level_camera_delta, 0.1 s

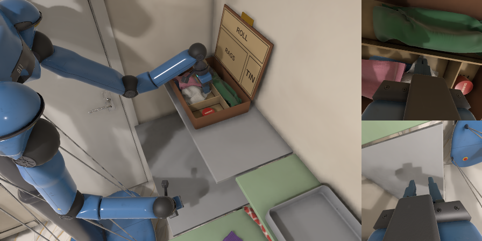R -81 1074 438, 14 90 40, -93 26 -26, 35. L 78 797 877, 19 98 7, 36 0 -93, 2. Base. Camera 1196, -4 75 65, 100 5 0

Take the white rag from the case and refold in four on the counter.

R500500500 L499480497502500495499 B500500500
